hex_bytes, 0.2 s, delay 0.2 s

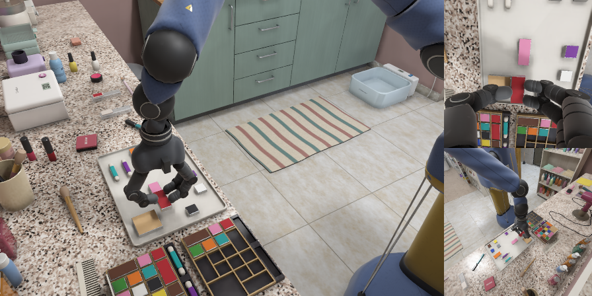R -139 612 561, -5 100 0, 87 4 48, 18, tips 0 -22 159, 15 19 160, -15 19 160. Base. Camera 667, 0 64 77, 100 0 0

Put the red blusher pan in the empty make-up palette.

63E94D7EE8218237E6FA5800800800800800800800800800800800800
